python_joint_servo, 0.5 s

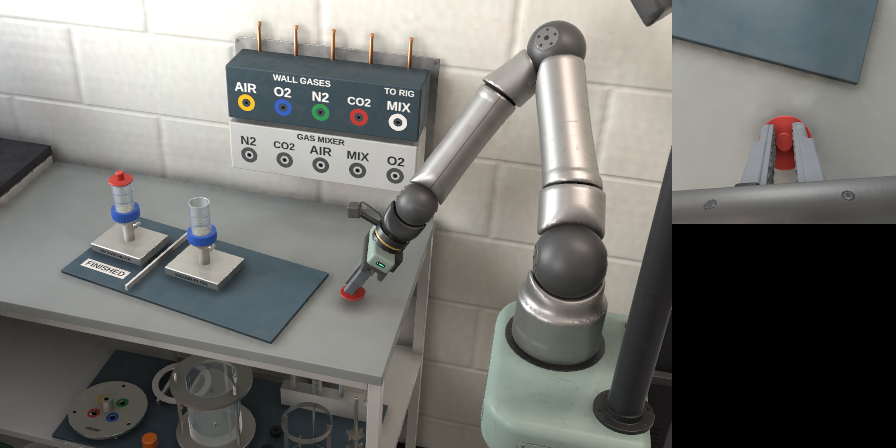R joints 84 49 61 142 51 -22 76, 424 -134 893, 51 9 -86, 16 -99 -1, 15. Torso joints 563. Base. Camera 130 1151 1890, 21 -81 -54, -97 -25 1
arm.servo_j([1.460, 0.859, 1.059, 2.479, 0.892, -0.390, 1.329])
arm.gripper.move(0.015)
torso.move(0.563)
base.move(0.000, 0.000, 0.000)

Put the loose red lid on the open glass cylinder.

arm.servo_j([1.249, 0.605, 0.904, 2.351, 1.190, -0.119, 1.207])
arm.gripper.move(0.000)
